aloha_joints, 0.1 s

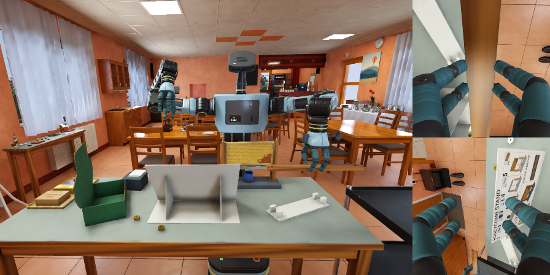R joints 122 86 -82 116 -84 102 32, 422 -378 488, 44 0 -90, -90 1 -44, 63, tips 19 -40 131, 19 39 131, -19 39 131, -19 -39 131. L joints 101 33 -101 71 -80 88 36, 576 203 298, 0 0 -100, 100 0 0, 31, tips 18 23 130, 19 -25 131, -19 -24 131, -19 23 130. Torso joints 811. Base. Camera 1296 -183 590, -97 -3 -24, -2 100 -2
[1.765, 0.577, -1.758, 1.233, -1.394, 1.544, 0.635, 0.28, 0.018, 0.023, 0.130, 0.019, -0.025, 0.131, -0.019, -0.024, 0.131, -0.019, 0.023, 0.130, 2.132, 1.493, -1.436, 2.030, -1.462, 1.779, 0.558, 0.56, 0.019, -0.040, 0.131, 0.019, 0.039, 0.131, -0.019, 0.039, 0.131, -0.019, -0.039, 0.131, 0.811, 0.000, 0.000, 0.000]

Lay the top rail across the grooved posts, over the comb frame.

[1.770, 0.584, -1.758, 1.251, -1.395, 1.545, 0.645, 0.15, 0.018, 0.000, 0.121, 0.019, 0.011, 0.113, -0.019, 0.012, 0.113, -0.019, -0.011, 0.114, 2.136, 1.503, -1.432, 2.037, -1.459, 1.782, 0.556, 0.56, 0.019, -0.039, 0.131, 0.019, 0.040, 0.131, -0.019, 0.040, 0.131, -0.019, -0.040, 0.131, 0.811, -0.006, -0.003, 0.000]
